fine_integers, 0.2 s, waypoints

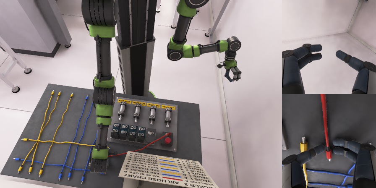R 465 -431 -1, 0 -1 -100, 97 -24 0, 18, tips 0 -18 128, 12 17 130, -12 17 130. L 384 479 244, 87 -17 -47, -43 21 -88, 31, tips 0 24 129, 12 -24 130, -12 -24 130. Base. Camera 697 -314 1073, -46 21 -86, 38 92 2
46539,-43080,-65,24704,19322,-61,1791,0,-1825,12794,1152,1684,12967,-1151,1667,12976,38404,47858,24444,-13038,17956,-9713,3069,0,2424,12938,1151,-2354,13015,-1151,-2355,13015,0,0,0

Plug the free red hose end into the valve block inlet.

46519,-43068,-114,24694,19333,-45,932,0,-1125,12494,1151,1084,12767,-1151,1067,12776,38437,47859,24421,-13039,17958,-9712,3110,0,2435,12953,1152,-2382,13027,-1151,-2382,13027,-5,-14,-5
